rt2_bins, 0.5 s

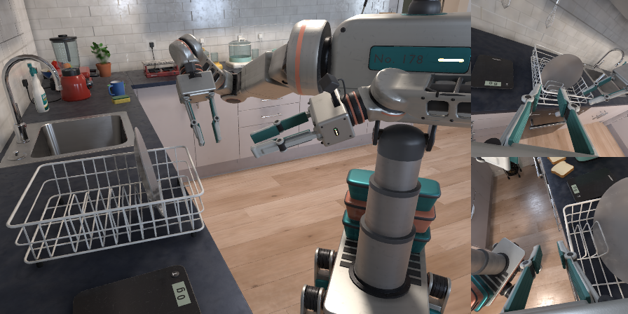R 295 -474 200, 45 46 -76, 67 -74 -5, 34. L 427 -278 259, 25 -89 -38, -89 -36 27, 36. Camera 1061 -44 532, -83 -38 -41, -40 91 -4

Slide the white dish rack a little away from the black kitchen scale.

0 175 123 110 89 156 119 195 128 128 128 128 128 128 191
